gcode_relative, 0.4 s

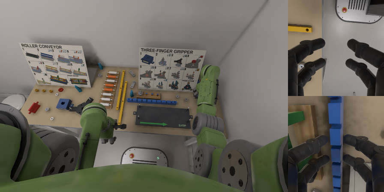R 543 -360 41, 0 -19 -98, -1 98 -19, 23, tips 18 -20 146, 18 19 146, -18 19 146, -18 -19 146. L 216 180 162, 0 0 -100, -100 -6 0, 33, tips 18 25 146, 18 -25 147, -18 -25 147, -18 25 147. Base. Camera 96 5 812, 47 4 -88, 8 -100 0

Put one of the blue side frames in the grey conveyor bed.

T1 G91 G1 X-0.2 Y-0.3 Z-1.6 A0.0 B0.0 C0.0 S19.7
T1 M100 (thumb) 0.0 2.1 0.0
T1 M100 (index) 0.0 -3.3 -0.1
T1 M100 (middle) 0.0 -3.3 -0.1
T1 M100 (ring) 0.0 3.3 -0.1
T2 G91 G1 X0.0 Y0.0 Z0.0 A0.0 B0.0 C0.0 S33.3
